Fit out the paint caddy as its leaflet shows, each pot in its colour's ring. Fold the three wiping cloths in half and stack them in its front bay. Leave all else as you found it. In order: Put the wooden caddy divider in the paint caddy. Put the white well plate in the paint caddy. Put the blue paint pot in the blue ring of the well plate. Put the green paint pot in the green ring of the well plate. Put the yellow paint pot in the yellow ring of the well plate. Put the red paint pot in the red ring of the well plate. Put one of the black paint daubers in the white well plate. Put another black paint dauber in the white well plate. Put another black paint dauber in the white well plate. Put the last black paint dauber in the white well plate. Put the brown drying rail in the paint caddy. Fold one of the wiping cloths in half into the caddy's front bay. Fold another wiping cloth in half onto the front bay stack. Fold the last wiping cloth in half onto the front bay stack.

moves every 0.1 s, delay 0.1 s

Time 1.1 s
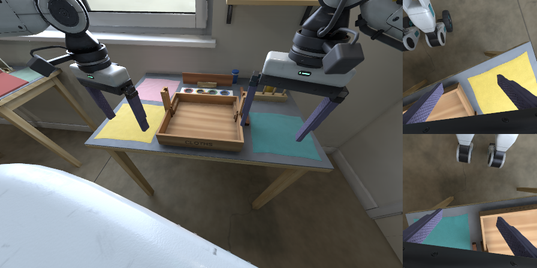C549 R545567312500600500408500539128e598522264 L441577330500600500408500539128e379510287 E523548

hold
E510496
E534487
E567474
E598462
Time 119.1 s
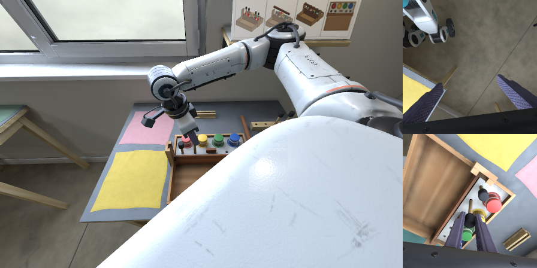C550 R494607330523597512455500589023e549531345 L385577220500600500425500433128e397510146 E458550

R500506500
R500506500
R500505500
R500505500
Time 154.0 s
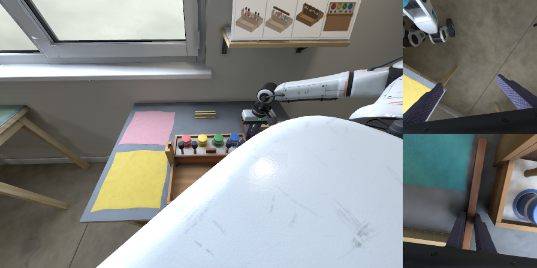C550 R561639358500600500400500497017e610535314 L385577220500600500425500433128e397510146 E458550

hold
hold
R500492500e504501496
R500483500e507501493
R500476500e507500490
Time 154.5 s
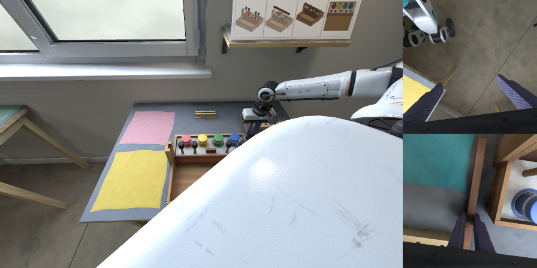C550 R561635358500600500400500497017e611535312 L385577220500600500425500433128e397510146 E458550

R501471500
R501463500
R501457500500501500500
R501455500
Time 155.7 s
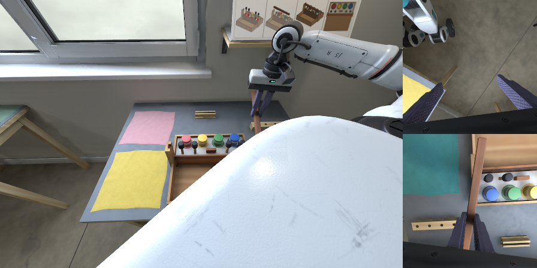C550 R554595352501600500403501524017e614535308 L385577220500600500425500433128e397510146 E458550

R481500488500515501500
R481499488500515501500
R480499488500515500500
R481499489500515500500
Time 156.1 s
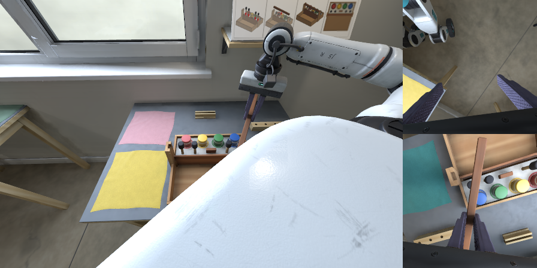C550 R545595347501600501411500546017e611535312 L385577220500600500425500433128e397510146 E458550

R481499489499515500500
R481500488499515501500
R482500488500515501500
R482500488500515500500
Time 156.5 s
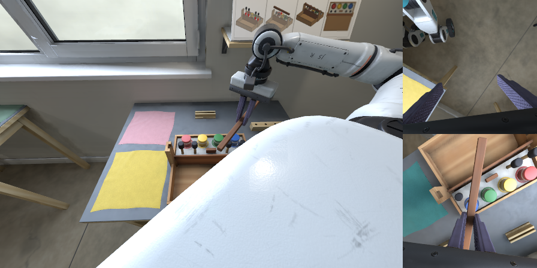C550 R537595342500600500424500565017e607535317 L385577220500600500425500433128e397510146 E458550

R482500487500515500500
R483500487500515500500
R483500487500515501500
R483500487499515501500
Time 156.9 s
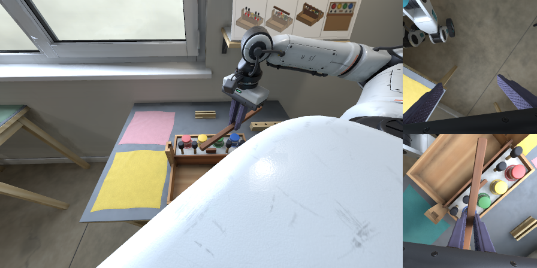C550 R529595336500600500441500581017e602535323 L385577220500600500425500433128e397510146 E458550

R484500487499515500500
R484501487500515500500
R484501487500515500500
R484500487500515500500
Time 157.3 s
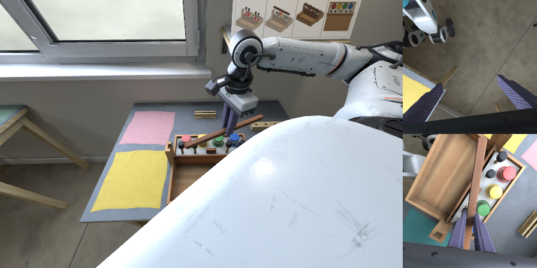C550 R522595330500600500462500592017e596536328 L385577220500600500425500433128e397510146 E458550

R484500487500515500500e485498511 Le500500500
R486501489500514501500
R487500490500512501500
R489500491499510500500
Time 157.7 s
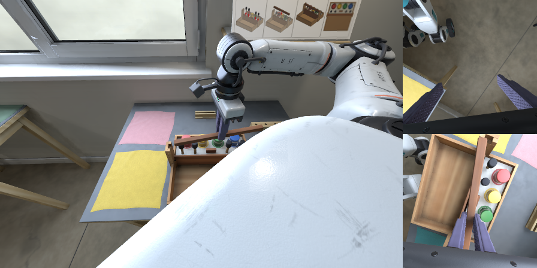C550 R515595325500600500483500598017e590536333 L385577220500600500425500433128e397510146 E458550

R491501492499508500500
R492501494500507500500
R493501495500506500500
R495504496500505500500
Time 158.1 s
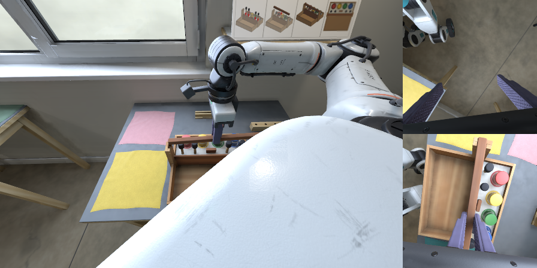C550 R512595322500600499494501600017e585536336 L385577220500600500425500433128e397510146 E458550

R496506496500504500500
R498507498
R500508500
R500505500
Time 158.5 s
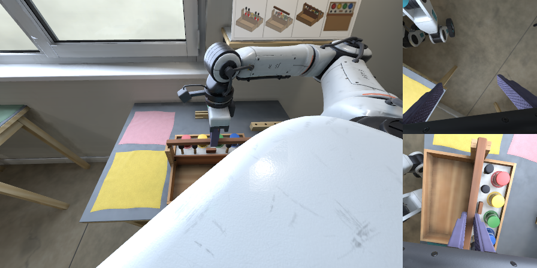C550 R511599321501600499497501600017e584537336 L385577220500600500425500433128e397510146 E458550

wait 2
R500500500
hold
R501501500
R501503500
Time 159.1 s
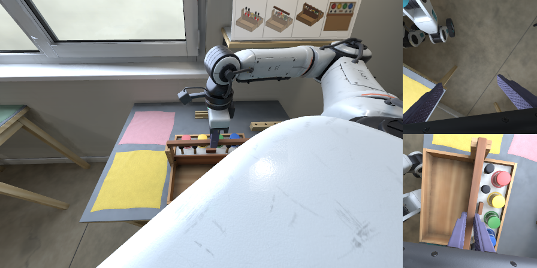C550 R511599321500600499497501600017e584537336 L385577220500600500425500433128e397510146 E458550

R500504500
R500504500
R500505500
R500505500
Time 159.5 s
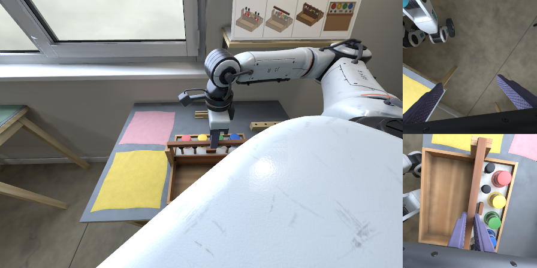C550 R511601321500600499497501600017e584538336 L385577220500600500425500433128e397510146 E458550

R500505500
R500505500
R500505500
R500505500
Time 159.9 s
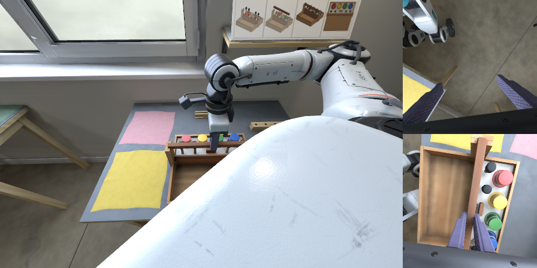C550 R511603321500600499497501600017e584538336 L385577220500600500425500433128e397510146 E458550

R500505500
R500505500
R500504500
R501504500500501500500
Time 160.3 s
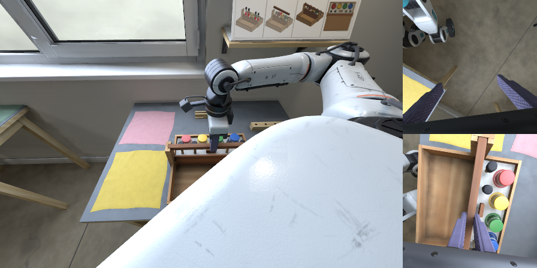C550 R511605321500600500497500600017e584539336 L385577220500600500425500433128e397510146 E458550

R500500500500500500500
hold
hold
hold
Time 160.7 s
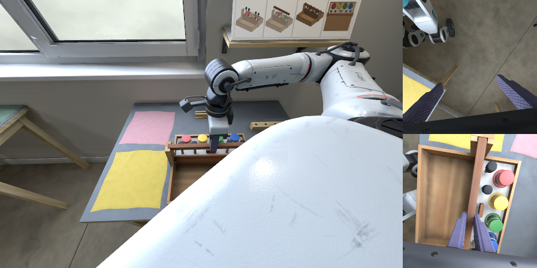C550 R511605321500600500497500600017e584539336 L385577220500600500425500433128e397510146 E458550

hold
hold
R501501500
R501502500
R500503500
R500504500
R500505500
R500506500
hold
R500507500
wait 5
R500505500
R500502500
R500501500
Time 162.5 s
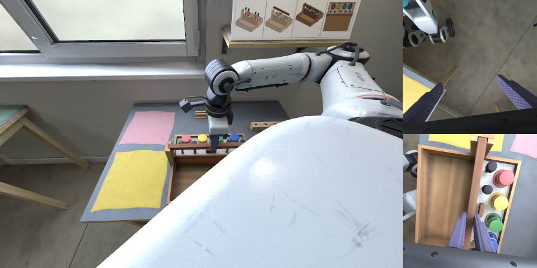C550 R511605321500600500497500600017e584539336 L385577220500600500425500433128e397510146 E458550

R500499500
hold
R500499500
R500499500500501500500
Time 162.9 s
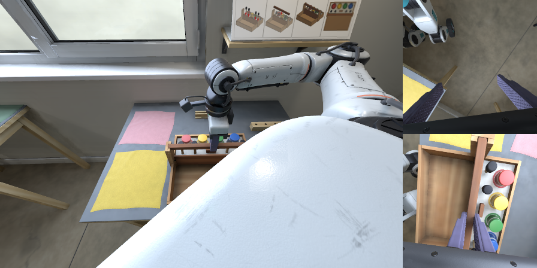C550 R511605321500600500497500600017e584539336 L385577220500600500425500433128e397510146 E458550

hold
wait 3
R500501500
R500502500
R500503500
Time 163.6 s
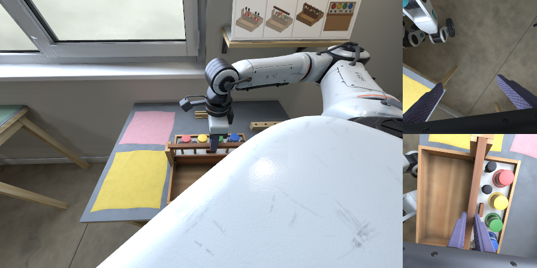C550 R511605321500600500498500600017e584539336 L385577220500600500425500433128e397510146 E458550

R500503500
R500505500
R500506500
R500507500
R501509500
R501510500
R501512500
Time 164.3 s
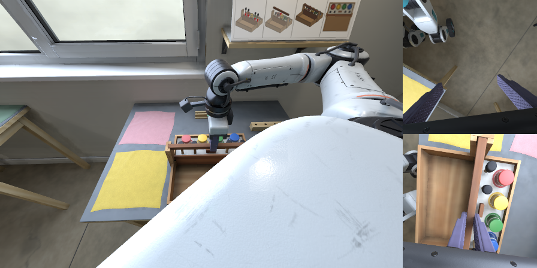C550 R511605322500600500498500600017e584539336 L385577220500600500425500433128e397510146 E458550

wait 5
R501509500
R501506500
R501503500
R501501500
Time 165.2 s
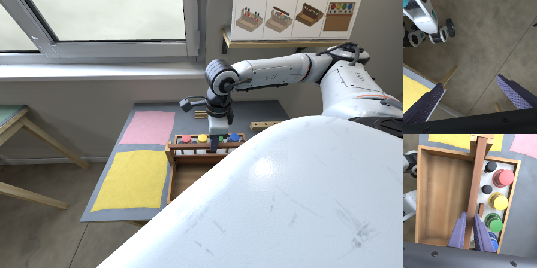C550 R511605321500600500498500600017e584539336 L385577220500600500425500433128e397510146 E458550

hold
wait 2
R500501500500500500533
hold
hold
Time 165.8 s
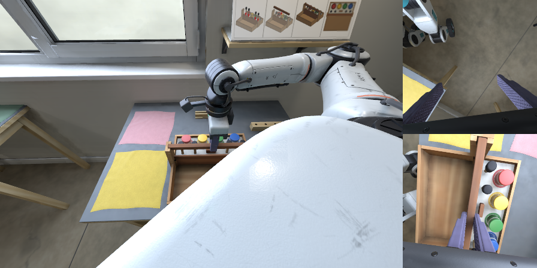C550 R511605321500600500498500600017e585539336 L385577220500600500425500433128e397510146 E458550

hold
hold
hold
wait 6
R500498500
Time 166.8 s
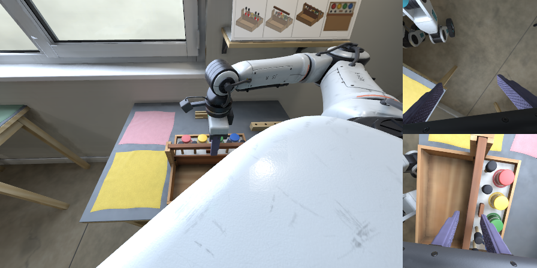C550 R511605321500600500498500600050e585539336 L385577220500600500425500433128e397510146 E458550

R500491500
R500482500
R500477500
R500475500
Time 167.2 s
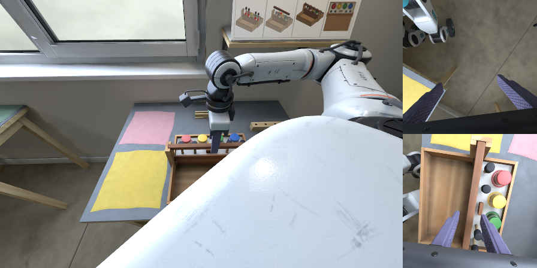C550 R511598321500600500498500600050e584537336 L385577220500600500425500433128e397510146 E458550

R500477500
R500482500
R500490500
R500497500
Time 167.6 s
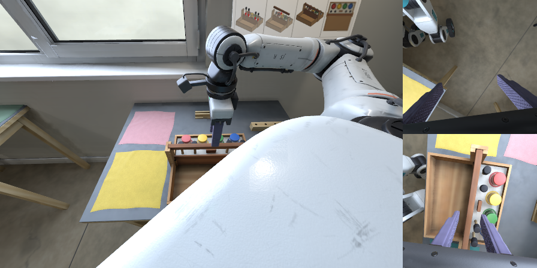C550 R511590321500600500498500600050e583535336 L385577220500600500425500433128e397510146 E458550

hold
hold
R499500500
R498500501 L500500501 B499500498
R497500502500499500500 L500500502 B498500495
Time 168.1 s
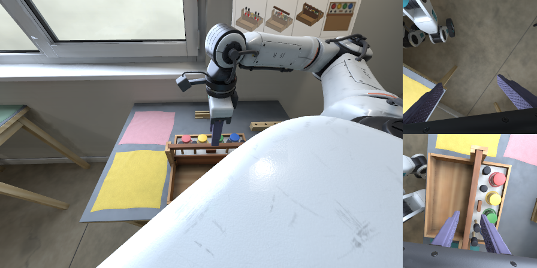C550 R510590321500600500498500600050e583535337 L385577220500600500425500433128e398510146 E458550

R496500502 L500500503500501500500 B497500493
R495500502500499500500 L500500504 B497500491
R492500503500499500500 L500500505500501500500 B496500489
R490501504500498500500 L500500505 B495500487
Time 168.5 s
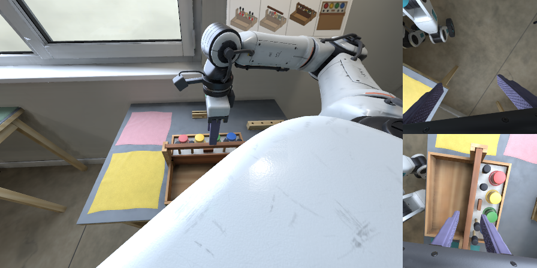C550 R508590323500600500496500600050e580535338 L385577222500600500424500434128e397508148 E458550

R489501504500498500500 L500500504500501500500 B494500485
R487500505500498500500 L500500503 B493500483
R484500505500497500500e484496505 L500500504500501500500 B493500481
R483500504500497500500 L501500504 B492500480
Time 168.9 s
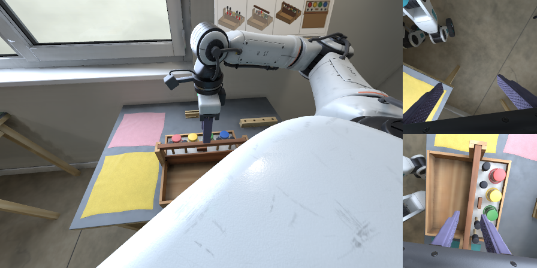C550 R502590325501600499492501600050e574535341 L385576224500600500424500435128e397506150 E458550

R482499505500496500500 B492500480
R480500505500496501500 L500500501501501500500 B492500479
R479500504501496501500 L499500502 B491501478
R479500504501496500500 L500500502 B491501477
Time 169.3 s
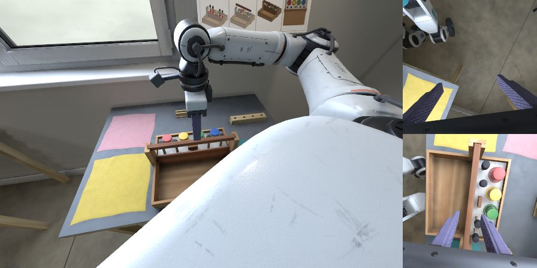C550 R493590327500600500486500599050e565534343 L385576224500600500423500436128e397505150 E458550

R478500503500496500500 L500500501 B491500477
R478500504500496500500 L500500502 B491500477
R478500504500495501500 B491500477
R477500502500495501500 L500500499 B492500478
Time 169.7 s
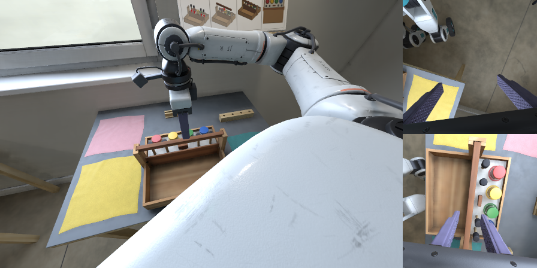C550 R483590328501600500480500598050e555534345 L385576225500600500423500436128e397504151 E458550

R477500501500496500500 B492500479
R478500501500496500500 L500500499 B492500480
R479500500500496501500 L500500498 B493500481
R481500499501496501500 L500500497 B493500482
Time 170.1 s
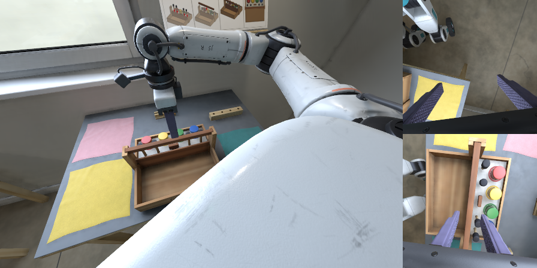C550 R473590329500600499473501596050e545534345 L385576224500600500423500436128e397505150 E458550

R482500500501496500500 L500500497500499500500 B494500484
R483500499500496500500 L500500497 B494500486
R484500498500497500500 L499501497 B495500488
R486500498500497500500 L500500496500499500500 B496500490
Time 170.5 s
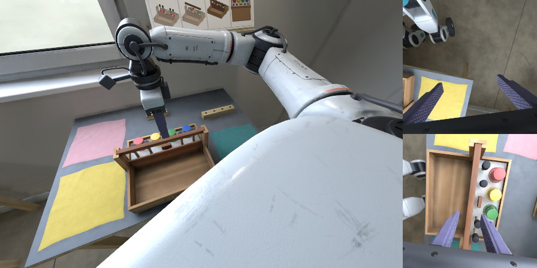C550 R466590328501600500468501595050e538534344 L385576223500600500424500436128e397506149 E458550

R489500499500498501500 L500500496 B497500492
R491500499500498501500 L500500496500499500500 B498500494
R493500498 L500500496 B499500496
R494500498500499500500 L499500496500499500500
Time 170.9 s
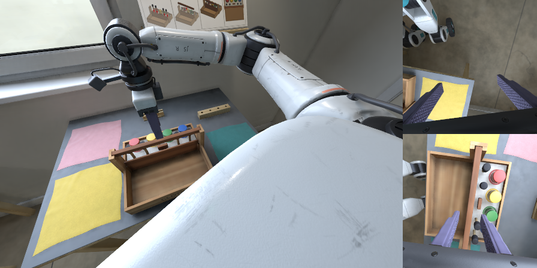C550 R462590327500600500465500594050e534534344 L385576221500600500425500434128e397509147 E458550

R496500498 L499500496
R497500499500499500500 L500500496500499500500
L501500498
R500500500
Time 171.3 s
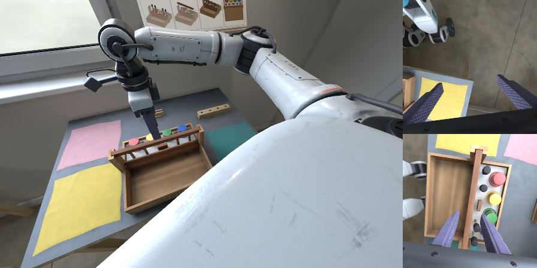C550 R460590327500600500464501593050e532534344 L385576220500600501425500433128e398510145 E458550

hold
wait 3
L498501499
L496501498501501499500
L494502498503501499500e501508494
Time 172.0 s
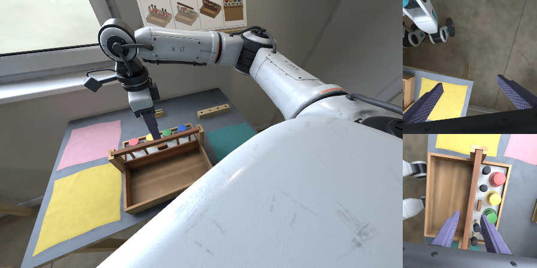C550 R460590327500600500464501593050e532534344 L384576220500600501425500434128e398511145 E458550

L491504498504502498500e502510492
L489505497504503498500e502512491
L489507496505503498500e501517492
L488510497506504497500e501520491
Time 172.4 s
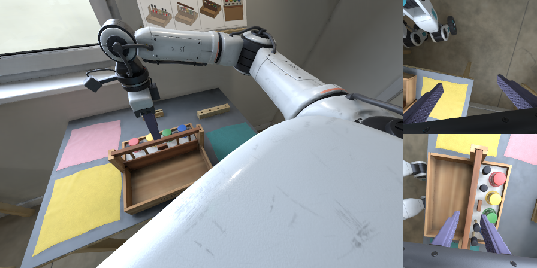C550 R460590327500600499464501593050e533534344 L380578218503600507423507437128e398517141 E458550

L488513498506506496500e500523492
L488515501507508497500e499526494
L489518504507510497500e498528496
L491520507508511497500e495528501
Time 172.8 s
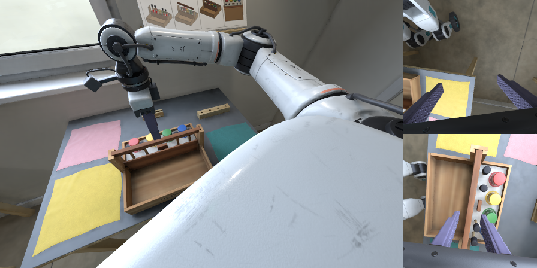C550 R460590327500600500464501593050e533534344 L375584218510598517417518447128e398529139 E458550

L493523511508513497500e494531505
L495524517508516498500e492532509
L499526522508518498500e490530516
L500525528508520499500e489527520
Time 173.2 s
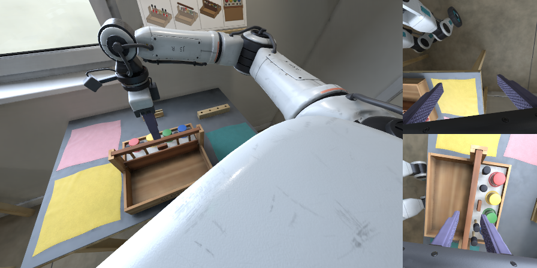C550 R460590327500600500464500593050e533534344 L373595224520595526409528469128e394543143 E458550

L502524532508522501500e488525525
L504522535507524502500e487520529
L506520537506525503500e486514533
L506516538506526505500e487510535
